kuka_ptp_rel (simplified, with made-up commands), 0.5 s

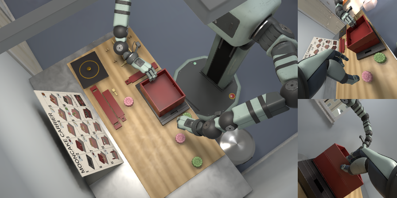R joints 90 50 56 94 -2 -47 -119, 444 -97 113, -3 56 -83, -12 82 56, 4, tips 15 34 104, 18 52 104, 3 49 102, -10 44 101. L joints 127 40 32 96 14 -33 -94, 520 187 176, 0 1 -100, -28 96 1, 37, tips 12 -5 104, 13 -73 105, 5 -36 62, -8 -34 55. Torso joints 816. Base. Camera 806 310 1351, -21 -26 -94, -72 69 -3

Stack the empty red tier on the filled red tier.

R: PTP_REL {A1 0.12, A2 -0.07, A3 -0.12, A4 -0.13, A5 0.11, A6 -0.03, A7 -0.02}
R: GRIP(8.3)
R: SET_thumb({thumb_x 1.2, thumb_y -18.6, thumb_z 6.9})
R: SET_index({index_x -0.1, index_y 11.5, index_z 3.4})
R: SET_middle({middle_x -1.2, middle_y 8.1, middle_z 3.6})
R: SET_ring({ring_x -0.8, ring_y 3.9, ring_z 0.9})
L: GRIP(36.3)
